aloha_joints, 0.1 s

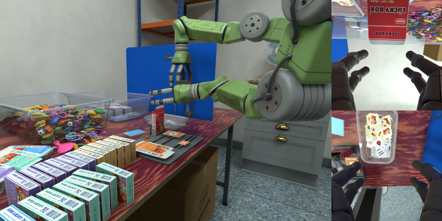R joints 2 -6 96 11 134 127 -138, 540 -219 200, 1 -1 -100, 1 -100 1, 93, tips 18 -55 147, 18 55 147, -18 55 147, -18 -55 147. L joints -48 -11 17 88 -58 -59 2, 547 -46 161, 98 0 -18, 0 100 0, 69, tips 18 43 147, 18 -42 147, -18 -43 147, -18 43 147. Torso joints 665. Base. Camera 98 622 269, 52 -83 -20, -85 -53 1
[-0.841, -0.189, 0.288, 1.538, -1.004, -1.024, 0.033, 0.55, 0.018, 0.043, 0.147, 0.018, -0.042, 0.147, -0.018, -0.043, 0.147, -0.018, 0.043, 0.147, 0.043, -0.096, 1.684, 0.198, 2.344, 2.225, -2.413, 0.74, 0.018, -0.055, 0.147, 0.018, 0.055, 0.147, -0.018, 0.055, 0.147, -0.018, -0.055, 0.147, 0.665, 0.000, 0.000, 0.000]

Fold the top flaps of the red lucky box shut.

[-0.801, -0.217, 0.435, 1.600, -0.593, -1.180, -0.271, 0.55, 0.018, 0.044, 0.147, 0.018, -0.043, 0.147, -0.018, -0.043, 0.147, -0.018, 0.043, 0.147, 0.038, -0.322, 1.689, 0.479, 2.361, 2.209, -2.397, 0.74, 0.018, -0.055, 0.147, 0.018, 0.055, 0.147, -0.018, 0.055, 0.147, -0.018, -0.055, 0.147, 0.665, 0.000, 0.000, 0.000]
